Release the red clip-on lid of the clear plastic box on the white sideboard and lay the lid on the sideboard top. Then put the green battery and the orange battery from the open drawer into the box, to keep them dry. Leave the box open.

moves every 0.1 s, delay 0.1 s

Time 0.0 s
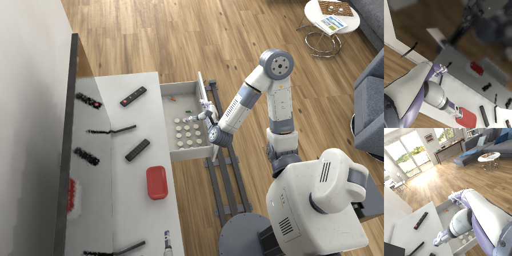C558 R515741420429553546554500584096t515488623i521606624m504606625r487607622l472604602e578662415 L482749283459548577566457562096t515512623i521394624m504394625r487393622l472396602e557761205

hold
B500497501
B500489502
B500479505
B500468507
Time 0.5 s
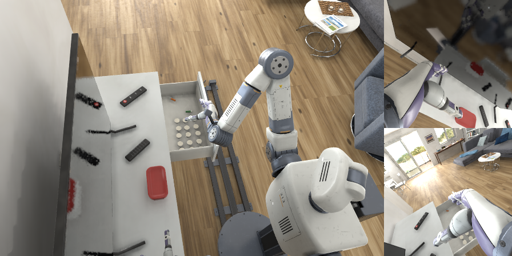C558 R514740422429553546554500584096t515488623i521606624m504606625r487607622l472604602e576662419 L481749285458548577565457562096t515512623i521394624m504394625r487393622l472396602e557761208

B500458509
B499449511
B499442513
B499437515
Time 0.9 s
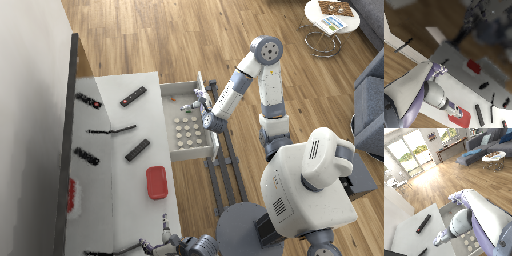C558 R508741437428553544551500586096t515488623i521606624m504606625r487607622l472604602e572662431 L479749299456548576564457564096t515512623i521394624m504394625r487393622l472396602e557761221

B497435515
B496433516
B497432516
B496434515
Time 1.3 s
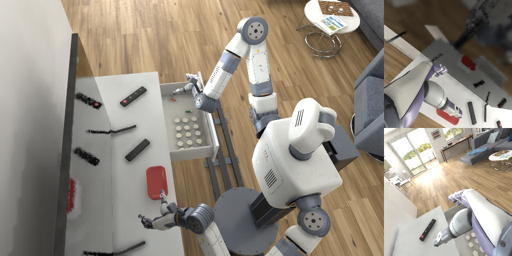C558 R497741463425553540547500588096t515488623i521606624m504606625r487607622l472604602e560662463 L476749324452548573560457568096t515512623i521394624m504394625r487393622l472396602e557761252

B494438514
B494442513
B495449512
B495457510
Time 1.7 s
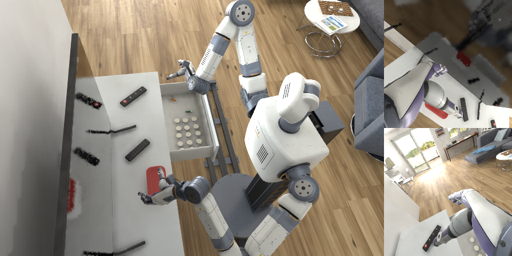C558 R490741481424554537544500590096t515488623i521606624m504606625r487607622l472604602e553662481 L473749341450549571558457570096t515512623i521394624m504394625r487393622l472396602e558761270

B496466508
B497476505
B498488503
hold
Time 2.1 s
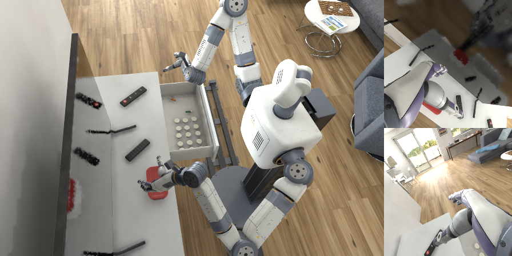C558 R485741492423554535542500591096t515488623i521606624m504606625r487607622l472604602e548662496 L471749352448549570556457571096t515512623i521394624m504394625r487393622l472396602e558761285

hold
hold
hold
hold
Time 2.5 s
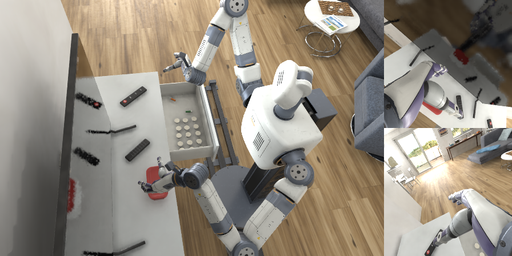C558 R485741491423553535542500591096t515488623i521606624m504606625r487607622l472604602e548662495 L472749351448548570556457571096t515512623i521394624m504394625r487393622l472396602e558761284

hold
hold
hold
hold
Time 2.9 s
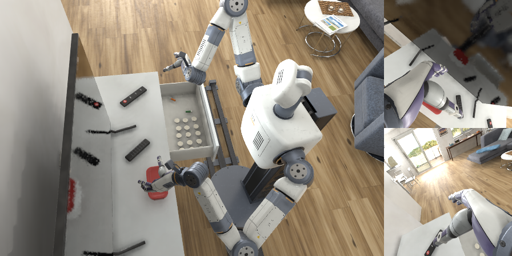C558 R486741491423553535542500591096t515488623i521606624m504606625r487607622l472604602e548662495 L472749351448548570556457571096t515512623i521394624m504394625r487393622l472396602e558761284

hold
hold
Rr500499500
Ri501500500m501500500r500482501l500495503
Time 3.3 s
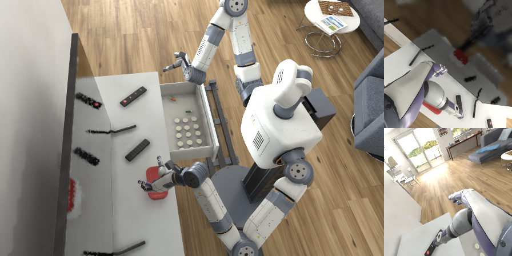C558 R485741491423553535542500591096t515488623i521606624m504606625r487607622l472604602e548662495 L472749351448548570556457571096t515512623i521394624m504394625r487393622l472396602e558761284

Ri502500500r501452490l503467506
Ri502500500m502500500r502439461l507440489
Rr502459450l507444459
Rr501485463l502473455
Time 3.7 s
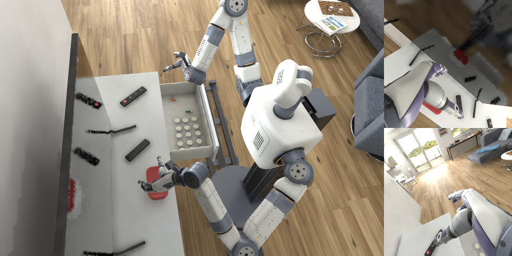C558 R485741491423553535542500591096t515488623i523605624m506606625r489542585l478542589e548662495 L472749351448548570556457571096t515512623i521394624m504394625r487393622l472396602e558761284

Rr501498482l501496474
hold
Rr500500496l501500498
Rr500500498 Lt500503499i500496498m500499499
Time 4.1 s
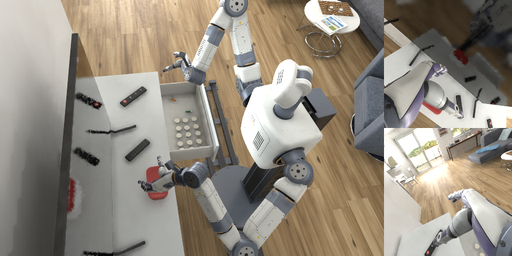C558 R485741491423553535542500591096t515488623i523606624m506606625r490540567l479538563e548662495 L472749351448548570556457571096t515512623i521394624m504394625r487393622l472396602e558761284

Rl500500498 Lt499510495i500489494m500492496r500496498l500498499
Rl500500498 Lt499517490i500483489m500488492r500492495l499493495
Lt501519487i500479485m500481487r500483489l499487490
Lt502514489i500485488m500487490r500482486l499486488
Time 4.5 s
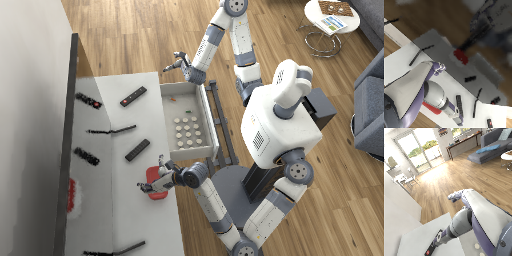C558 R485741491423553535542500591096t515488623i523606624m506606625r490540566l479538561e548662495 L472749351448548570556457571096t514529614i521379615m504381617r487384616l471389598e558761284

Lt500508493i500492492m500490492r500487490l498486486
Rl500501499 Lt501503497m500494496r500492494
Lt498501498m500496497
R499501500500499499500 L500501500t500497502i500505504m500505504r500505504l502505506
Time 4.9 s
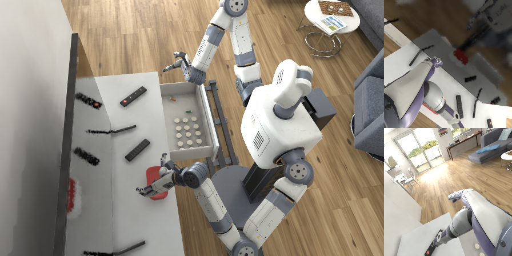C558 R485741491423553535542500591096t515488623i523606624m506606625r490540566l478539560e548662495 L472749351448548570556457571096t516536607i521371607m504370609r487370605l469376585e558761284

R494505498497492495500e507513521 L500509502499503501500t500489509i500512510m500513510r500513510l502510511
R488511496493485490500e514528543 L500519503497506503500t500488509r500512509l502509509
R484515495490480487500e519537550 L500524505496507504500t500490507i500505504m500505504r500506504
R483516495490479486500e519530537 L500524506495507504500t500496503r500503502
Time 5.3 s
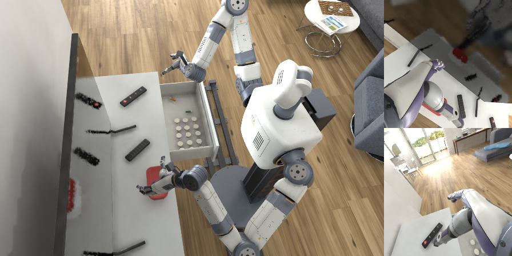C558 R482744489425563521529503596096t515488623i523606624m506606625r490540566l478539559e551667504 L472754352451549572561460569096t515526615i521381616m504382618r487381614l472385595e560763284

R482516494491479486500e518522525 L500525505496507504500t500495502i500506503m500504501r500501501
R482516492491479486500 L499526503496507504500t500503498i500503502m500502501
R482516491491479487500 L499525503496507504500t500502499
R482517491490478487500 L500525504496507504500t500495502i500503501m500501501
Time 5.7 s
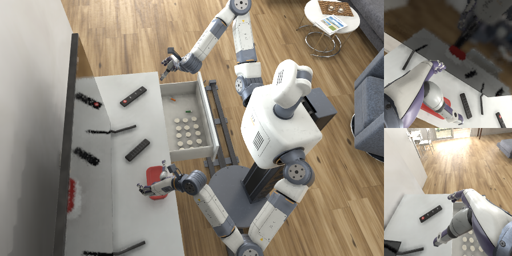C558 R474752485439578487497515599096t515488623i523606624m506606625r490540566l478539559e559679517 L472766354456551574571469564096t515524616i521385618m504384619r487383616l472386595e565769283

R483520490490478488500 L500524505496507504500t501478507i500511504m500507502
R483523485491477489500 L500525505495508504500t500499500i500499499m500499500
R485527478492476492500 L500525504495508504500t500508497i500495498m500497499
R488532470492475496500 L500524504496508504500m500496499e509505498
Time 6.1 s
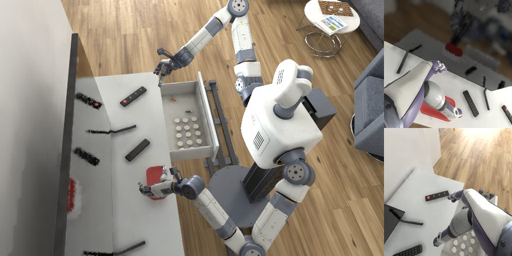C558 R469760479458583463473528592096t515488623i523606624m506606625r490540566l478539559e558686521 L472774356460553575578477558096t515514620i521388619m504386620r487383616l472386595e569772283

R493537462492476502500 L501525505495508505500t500505498e509505498
R498539456493478507500 L501523505495507505500i500499500e507504499
R502541451494479510500 L502522505495507504500e506505500
R503541450494479511500 L501521504494507504500
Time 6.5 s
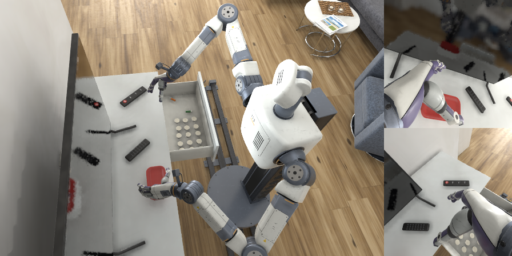C558 R467777460472576441440535572096t515488623i523606624m506606625r490540566l478539559e548705527 L473785358466556575586487549096t515522617i521384618m504383619r487383616l472386595e573775282

R502541449493480511500 L501521504494508504500
R501541450493480511500 L502520505494508504500
R501541450493480511500 L502519505495507504500
R502542450494479511500 L502519504494507505500
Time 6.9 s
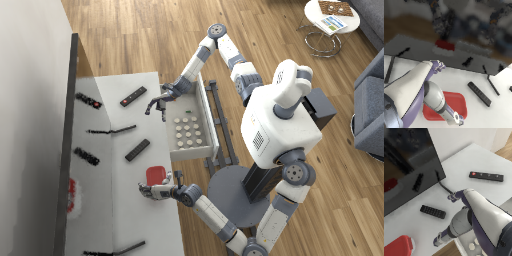C558 R468792441480567428420530551096t515488623i523606624m506606625r490540566l478539559e544730529 L473793360470560574591495541096t515522617i521384618m504383619r487383616l472386595e574776282

R501540450494480511500 L503519504494507505500
R501541449493480511500 L503519504494507504500
R500541448493479511500 L503519504495508504500
R500542449494479511500e495553467 L502518505494508504500
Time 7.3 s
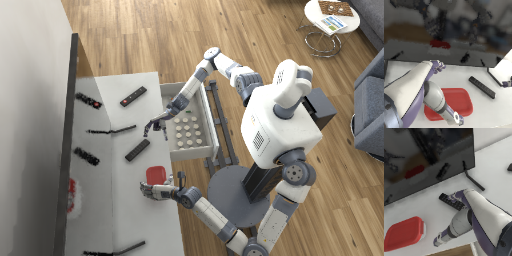C558 R469808420493558419405521523096t515488623i523606624m506606625r490540566l478539559e543761522 L474801362473565572595504532096t515522617i521384618m504383619r487383616l472386595e575777283

R500541449494480511500e490544465 L502519504494507504500
R501539452494481511500e480528467 L502517505494507504500
R499526468496487508500e480511478 L502512502496505503500
R499511488
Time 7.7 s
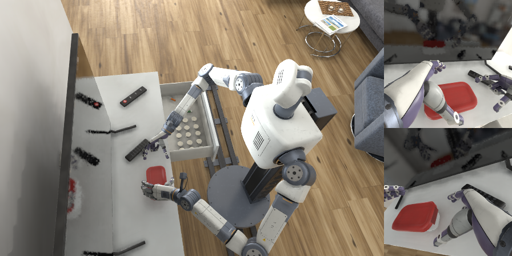C558 R470824400509551414400506494096t515488623i523606624m506606625r490540566l478539559e538778509 L476808363477569569597512521096t515522617i521384618m504383619r487383616l472386595e575777283

L500500500
R501499501500500500500
R499499501
hold
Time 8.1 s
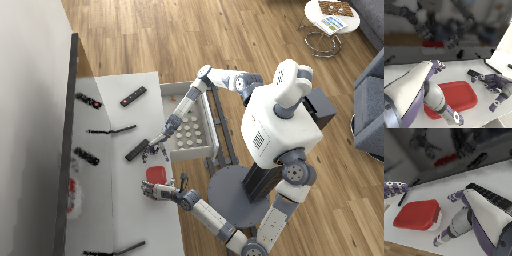C558 R470825398510550414400505492096t515488623i523606624m506606625r490540566l478539559e536779506 L476809364477569568597512520096t515522617i521384618m504383619r487383616l472386595e575777283

hold
hold
R501508489i500499500 L498508509493499499500t500497502i500503502m500503502r500503502l500503502
R501515479t500501501m500499500 L494516517486498497500t500496502i500503501m500502500e481507518
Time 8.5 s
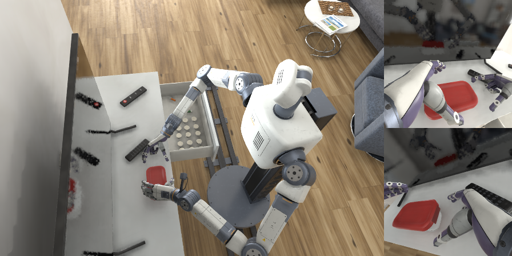C558 R469825398510550414400505492096t515488623i523605624m506606625r490540566l478539559e535779507 L475809363477570568597512520096t515522617i521384618m504383619r487383616l472386595e575777283

R501517474e505528475 L492521521483498496500t500499501i500503502m500502502
R500514475m500499500 L492520520483498496500t500496501i500503501m500501500
R503509477m500499500 L496519515488498498500t500488504i500507503m500504501
R504504478t500509501i500493501m500494500 L498517510494499499500t500496503i500505503m500507504r500506503l500505504
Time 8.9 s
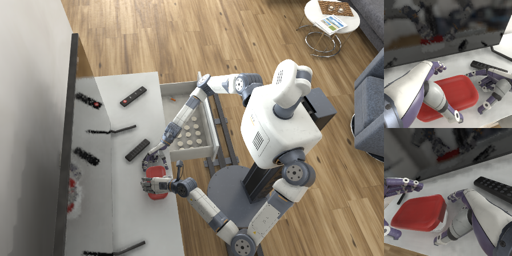C558 R470832388510550414400505492096t515489623i523604624m506605625r490540566l478539559e536788498 L473818371479584550597512520096t515518619i521388620m504386621r487386618l472389597e566780291

R504503480t500517501i500484501m500488500 L500517504t500493504i500508505m500510505r500513504l500511507
R503502482t500515501m500488500e508516482 L500514503499500500500t500494502i500508503m500510503r500512503l500510507
R501501489t500506500i501490500m500488500 L500509501t500489502i500510502m500511501r500509501l500508505
R501500495t500505500i500499500m500499500 Lt500503499i500507500m500505500r500506500l500497498
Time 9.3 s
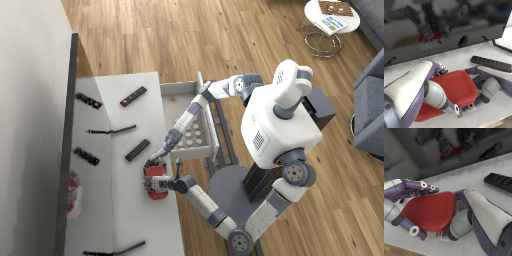C558 R471833380510550414400505492074t515503624i523591625m506593625r490540566l478539559e538794490 L472823373479586547597513520096t515510623i521398625m504398625r488398621l472396602e565783296

Rt502515500i500495501m500498500r500501498l501500498 Lt500503499i500502500m500501500r500506500l500499500
Rt502525500i499491501m500494500r500500497 Lt500492502i500505502m500501501r500502501l499501501
Rt503526498i499488500m500491499r500500497l501500497 Lt500480504i500509503m500503501r500502501
Rt503526498i499486500m500489499r500500497 Lt500476504i500513503m500506501r500503501l499501501
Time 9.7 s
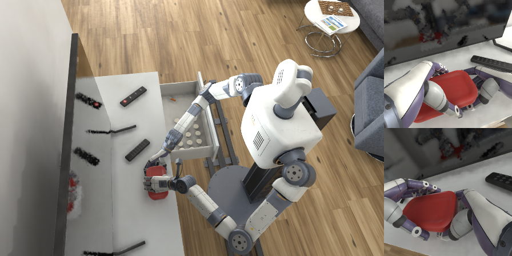C558 R472833380510550414400505492072t514505624i523591626m506592625r490540564l479539558e539796489 L472824373479586546597513520096t516511623i521400625m504400626r488401621l473395602e565783296

Rr500500497l500500498 Lm500506500l499502501
Rr500500497l500500498 Lt499475504i499518501m500510499l499503502
Rr500500497l500500498
L501501501l499503502
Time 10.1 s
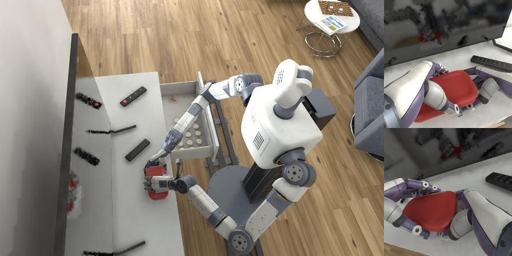C558 R472833380510550414400505492071t514505624i523591625m506592625r490540560l479540555e539796489 L472823373479586546597513520094t516510624i521401625m504401625r487401622l472395602e565783296

Rt504525498r500501497l500501498 L501496501i500516501l499502501
L501489501
L500480501
Rt504526498m499490499r500501499l500501498 L501479501i500516502m501509500l500503502
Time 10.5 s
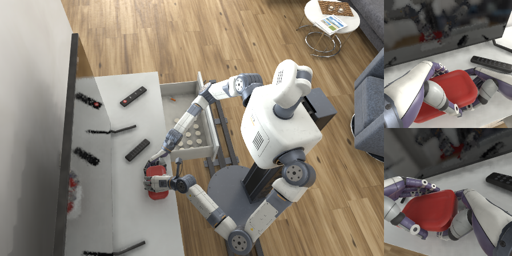C558 R471833380510550414400505491071t514505624i524590625m506591625r490541557l478541553e539796489 L472821373479586546597512520094t515510624i521401624m504401625r487401622l472396603e565783296

L501488501
hold
Rr499501499
hold
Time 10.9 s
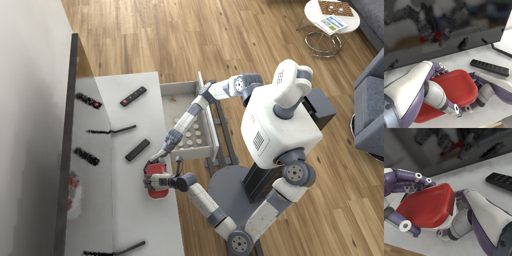C558 R471833380510550414400505492071t516505624i523591625m506591625r490542556l478541551e539796489 L472817373479586547597512520094t515510624i521401625m504401625r487401622l472397603e564781294

Rt502520499i499490500m500493500 L500497499e498495497
Rt501507500i500497500m500498500r501500500 L502485491
Rt500499500i500501500m500501500 L504473478
Rt500497500i500503500m500503500 L507478458500499500500
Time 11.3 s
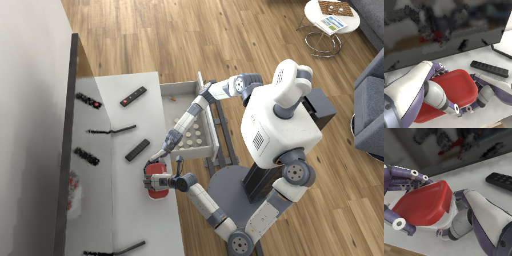C558 R471833380510550414400505492074t516503624i523592625m506592625r491542556l478541551e539796489 L473811369479586547597513520094t515510624i521401625m504401625r487401622l472397603e564777290

Rt500495500i500505500m500505500 L511492443t500474504i499517502l499501500
Rt500484498i500510500m500514500r500498503l501498502 L513501434500499500500e536478461
R499500502r499498506l500498505 L513502432500499500500
R498499511t500491499i500507499m500507500 L513504434i500517502r501502500l499501501
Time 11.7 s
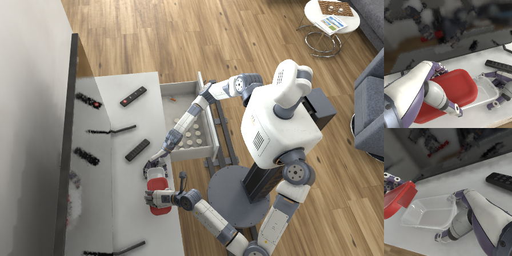C558 R471833380510550414400505492095t515492624i523601625m506603626r491541558l479540552e539796489 L477809348478586546597513522094t516510624i520401625m504401625r487401622l472398604e574771279

R496496522 L512509438500499499500
R495494528r500500502l501500502 L509523454
R495489530r500500502l501500502 L506537471t498474504l500499500
R496476528500499500500r500500502 L503547488e504513505
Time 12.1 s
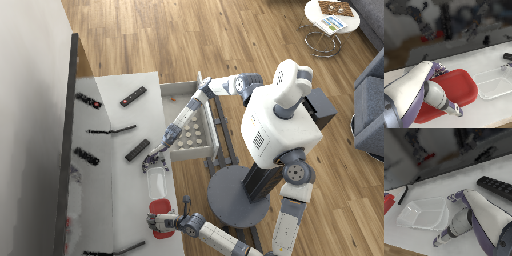C558 R470830390509550414400505492096t516487623i523605625m506606626r490540563l479539557e538789498 L482818325479586546597512523094t516510624i521401625m504401625r488401621l472397603e588765269

R501463524501497501500r500500502l500500502 L500546496e499517509
R515465513504490503500r500500502 L500538500e498516510
R530477502508484504500l500500502 L500525500t498481504i500513502m500507500e499512508
R538488494510480505500r500500501 L500512500t499494502i500504501m500502500r500501500e500506504
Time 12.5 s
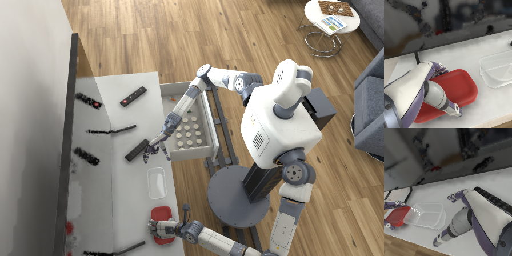C558 R475818396518556419402502480096t516487623i523605625m506606626r490540565l478539559e533774509 L482833324479586546597512522095t516511623i521401625m504401625r488401621l473397603e587771273

R537495492510481505500 Lt500500499i500499500m500499500r500499500l499500500e500503501
R524499494506487504500 Lt499503499i500497500m500497500r500496500l499499499
Lt499504497i500495500m500495500r500494500l498496498
Lt498511493i500486494m500486496r500487496l498492495
